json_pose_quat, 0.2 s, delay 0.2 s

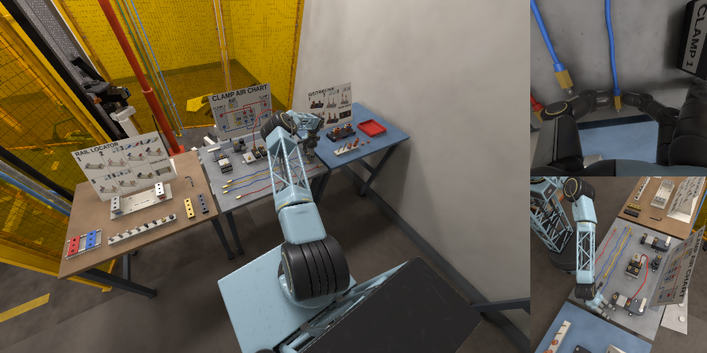R 710 -571 5, 3 -1 -100, 97 -25 3, 13, tips 0 -21 158, 30 121 160, 0 15 161, -30 125 157. Camera 7 165 930, 56 -31 -77, -49 -87 0
{"arm": {"position": [0.710, -0.571, 0.005], "rotation": [0.013, 0.790, 0.613, 0.011], "gripper": 0.013, "thumb": [0.000, -0.021, 0.158], "index": [0.030, 0.121, 0.160], "middle": [0.000, 0.015, 0.161], "ring": [-0.030, 0.125, 0.157]}}

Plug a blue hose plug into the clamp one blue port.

{"arm": {"position": [0.710, -0.570, 0.018], "gripper": 0.000, "thumb": [0.000, -0.019, 0.156], "middle": [0.000, 0.009, 0.157], "ring": [-0.030, 0.120, 0.161]}}
